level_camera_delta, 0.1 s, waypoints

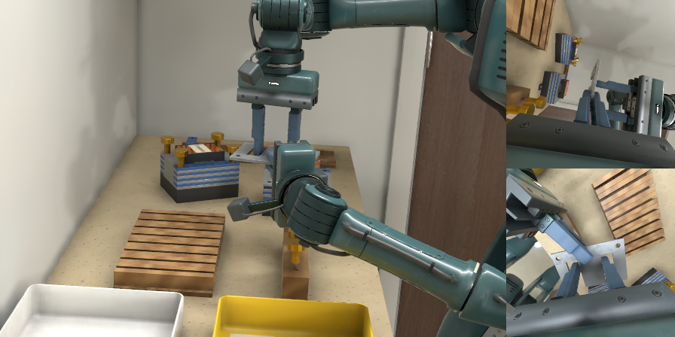R 51 374 1200, 1 100 1, -96 1 29, 40. L 50 385 1176, -23 0 97, -1 -100 -1, 5. Base. Camera 553, 2 32 95, 100 -5 0

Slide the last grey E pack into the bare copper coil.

R499499500500501501488 L501500500500500501512 B500500500
